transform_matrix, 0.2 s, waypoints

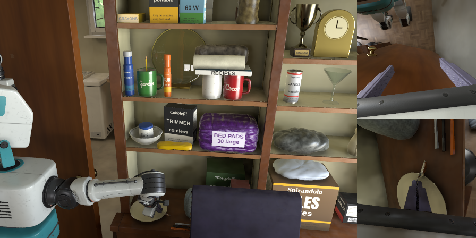R 428 -495 46, 62 -12 -78, -74 24 -63, 2. L 406 241 563, 0 0 -100, 0 100 0, 128. Camera -782 -738 1047, 92 11 -37, 12 -99 0
right matrix: -0.264 -0.741 0.617 0.428 -0.963 0.242 -0.121 -0.495 -0.060 -0.626 -0.778 0.046; gripper: 0.002
left matrix: -1.000 0.000 0.000 0.406 0.000 1.000 0.000 0.241 0.000 0.000 -1.000 0.563; gripper: 0.128

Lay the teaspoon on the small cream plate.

right matrix: -0.039 -0.750 0.661 0.422 -0.999 0.053 0.001 -0.479 -0.035 -0.660 -0.751 0.045; gripper: 0.000
left matrix: -1.000 0.000 0.000 0.406 0.000 1.000 0.000 0.241 0.000 0.000 -1.000 0.562
